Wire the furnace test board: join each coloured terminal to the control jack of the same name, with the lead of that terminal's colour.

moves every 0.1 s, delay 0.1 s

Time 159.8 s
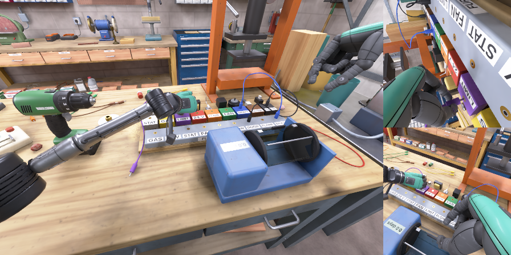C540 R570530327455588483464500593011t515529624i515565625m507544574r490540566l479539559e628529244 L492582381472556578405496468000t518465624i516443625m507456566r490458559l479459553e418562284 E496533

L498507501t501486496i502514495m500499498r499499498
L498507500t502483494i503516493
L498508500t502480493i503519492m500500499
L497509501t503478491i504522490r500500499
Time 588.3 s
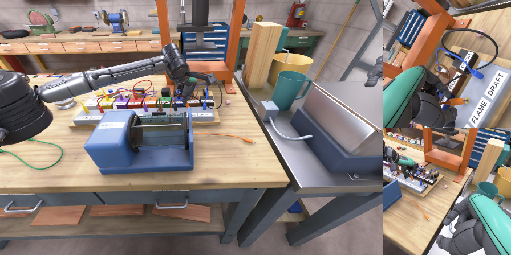C541 R587530313453588492482500598010t515529624i515564626m506544575r490540566l479539560e626549236 L495577382485598515463508407009t515470625i515435625m506457574r490460566l479461559e423533302 E507534

hold
hold
L495502507
L490504512t500497500i500502500
L492504509t500495500i500504500
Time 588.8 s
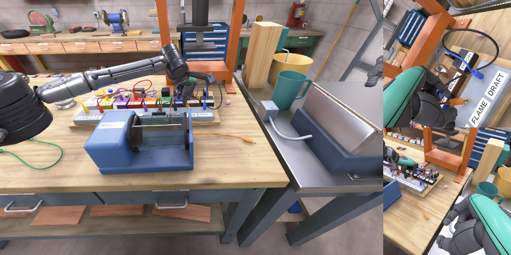C541 R587530313453588492482500598010t515529624i515564626m506544575r490540566l479539560e626549236 L494577384484598515463508407009t515470625i515435625m506457574r490460566l479461559e423534302 E507534

Lt500495500
Lt500495500i500504500
L500499500t500495500i500504500
Lt500495500i500504500
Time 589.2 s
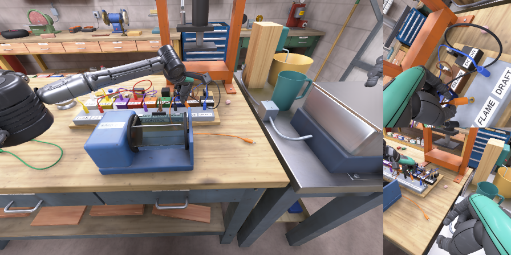C541 R587530313453588492482500598010t515529624i515564626m506544575r490540566l479539560e626549236 L492578385484598515463508407001t515464625i516440625m506457574r490460566l479461559e423534302 E507534

Lt500495500i500505500
Lt500495500i500505500
Lt501495499i501503499
Lt501490497i501508497m500500498r500500499l500500499
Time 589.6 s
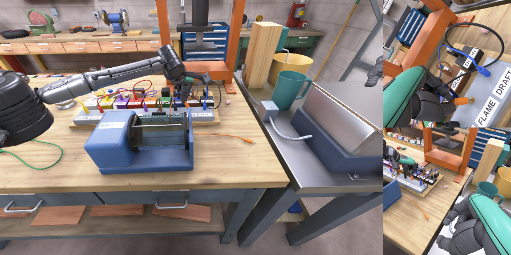C541 R587530313453588492482500598010t515529624i515564626m506544575r490540566l479539560e626549236 L492578385484598515463508407000t515461625i516443626m506457574r490460566l479461559e423534302 E507534

Lt501486495i502512495m500500497r500500497l500500497
Li502512496m500500497
L501499499m500500497r500500497l501500497
L505497498m500500497r500500497
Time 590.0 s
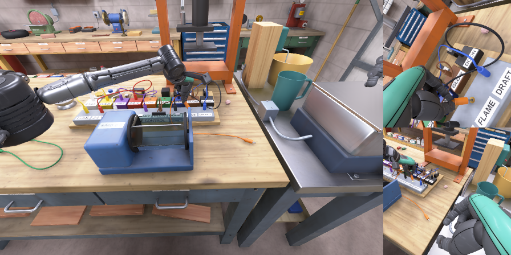C541 R587530313453588492482500598010t515529624i515564626m506544575r490540566l479539560e626549236 L492578385484598515463508407000t515459625i516443626m506456571r490460563l479460557e423534302 E507534

L509496496m500500497r500500497l500500498
L511496495
L511498494t502490497i502510497m500500497r500500497l500500498
L507499496t501493498i501507498m500500497r500499498l500499498
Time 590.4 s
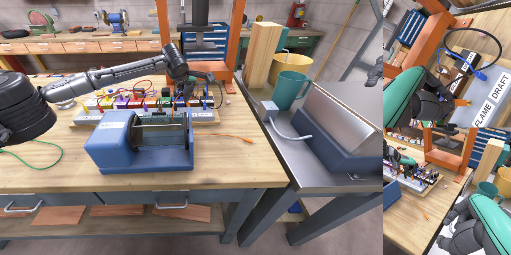C541 R587530313453588492482500598010t515529624i515564626m506544575r490540566l479539560e626549236 L496577383484598515463508407000t514458625i516444626m506456568r491460560l479460554e426533303 E507534

Lt502494498i501506498m500499498l500499499
L500503500r499498500
L499506500m500500501r499499501l500500501
L499508500e499500500
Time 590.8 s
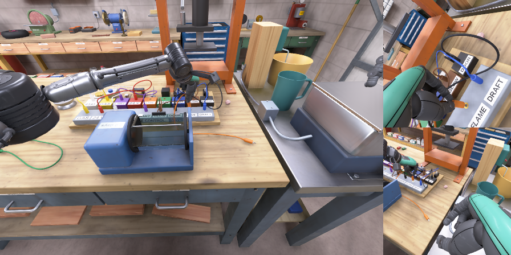C541 R587530313453588492482500598010t515529624i515564626m506544575r490540566l479539560e626549236 L498577383484598515463508407000t514458625i516444626m506455566r490459558l479459553e426534303 E507534

L499509500t502493498i501508498
L499511500t502492498
L499512500i501508498m500500499r500499499l500500499
L498514500i501508497
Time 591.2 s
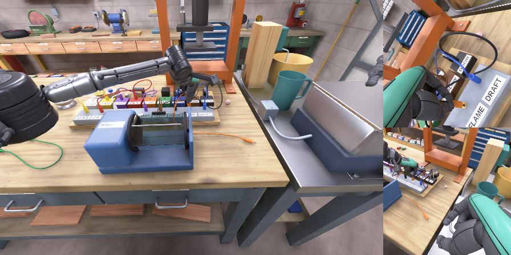C541 R587530313453588492482499598010t515529624i515564626m506544575r490540566l479539560e626549236 L498578383485598516463509408000t513456624i516444626m507456567r490458559l478460554e426533303 E507534

L497517500
L497519500l501500500
L497522500r500501501
L497524501l501500501
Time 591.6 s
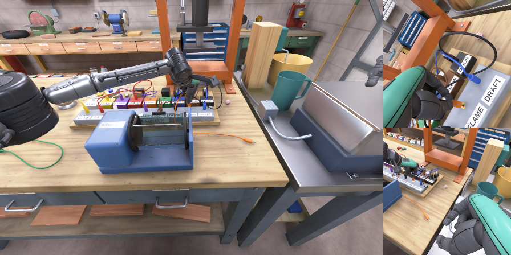C541 R587530313453588492482499598010t515529624i515564626m506544575r490540566l479539560e626549237 L498578383485597517463511408000t512454623i516443626m507456566r490458558l478459553e425534304 E507534

L496526501
L496527501
L495526501496500501500
L496520501
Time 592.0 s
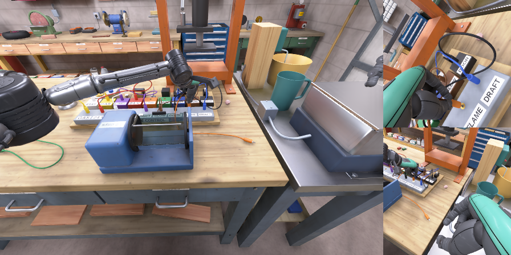C541 R587530313453588492482499598010t515529624i515564626m506544575r490540566l479539560e626549237 L498579384486597518463512408000t512453623i516441626m507456566r490459559l479460554e425535304 E507534

L497514502
L497507502
L497502501
L498502501
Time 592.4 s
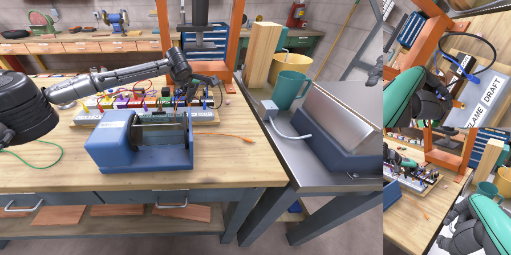C541 R587530313453588492482499598010t515529624i515564626m506544575r490540566l479539560e626549236 L498578383485598516463509408000t513454624i516443626m507456566r490459559l479460554e425534303 E507534

hold
L498503501m500500501
hold
hold
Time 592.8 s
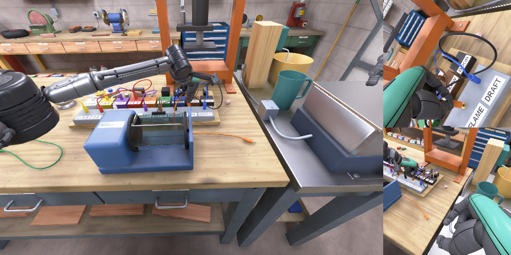C541 R587530313453588492482499598010t515529624i515564626m506544575r490540566l479539560e626549236 L498578383485598515463508408000t513456624i516444626m507456566r490459559l479460554e426534303 E507534

Lt502499499i500505498m500500502r500500501l500500501
Lt502508500i500497499m500502504r500500502l500500503
Lt502514500i499492500m500502505r500503504l500501503
Lt502514500i499491500m500501504r500502504l500500503
